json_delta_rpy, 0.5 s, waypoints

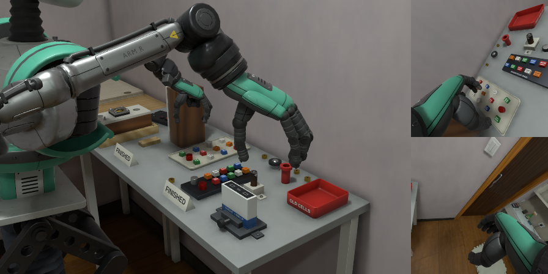R 263 -478 343, 1 -2 -100, 77 -63 1, 60, tips 15 9 124, 21 84 125, 4 84 125, -12 85 122, -27 87 109. L 516 181 147, 1 14 -99, -93 35 4, 68, tips 15 -5 124, 24 -88 125, 6 -88 125, -10 -40 66, -21 -39 60. Base. Camera -165 -974 645, 49 78 -39, 84 -55 -3

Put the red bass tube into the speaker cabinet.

{"right": {"position": {"x": -1.6, "y": -1.0, "z": 0.1}, "rotation": {"roll": 0.1, "pitch": -0.1, "yaw": 0.0}, "grip": 0.63, "thumb": {"thumb_x": 0.0, "thumb_y": -0.6, "thumb_z": 0.2}, "index": {"index_x": 0.0, "index_y": 0.4, "index_z": 0.1}, "middle": {"middle_x": 0.0, "middle_y": 0.2, "middle_z": 0.0}, "ring": {"ring_x": 0.0, "ring_y": -0.2, "ring_z": 0.0}, "little": {"little_x": 0.0, "little_y": 0.1, "little_z": 0.0}}, "left": {"position": {"x": -1.3, "y": -0.8, "z": 1.2}, "rotation": {"roll": 0.1, "pitch": -0.1, "yaw": 0.0}, "thumb": {"thumb_x": 0.1, "thumb_y": -0.1, "thumb_z": 0.0}, "index": {"index_x": 0.0, "index_y": -0.5, "index_z": 0.0}, "middle": {"middle_x": 0.0, "middle_y": -0.1, "middle_z": 0.0}, "ring": {"ring_x": -0.1, "ring_y": -0.2, "ring_z": -0.1}, "little": {"little_x": 0.3, "little_y": 0.0, "little_z": 0.1}}, "base": {"forward": 51.6, "left": -75.1, "turn_left": -14.3}}
